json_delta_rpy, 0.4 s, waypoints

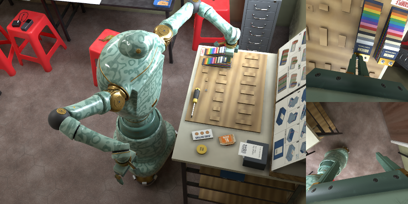R 317 -474 228, 0 0 -100, 0 -100 0, 110. L 401 483 83, 0 0 -100, -28 96 0, 8. Base. Camera 871 -901 1701, -36 45 -82, 85 51 -9

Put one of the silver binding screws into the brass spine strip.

{"right": {"position": {"x": 0.2, "y": -0.1, "z": -0.1}}, "left": {"position": {"x": -0.3, "y": 0.1, "z": -3.2}, "grip": 0.00}, "base": {"forward": 0.0, "left": -0.1, "turn_left": 0.0}}
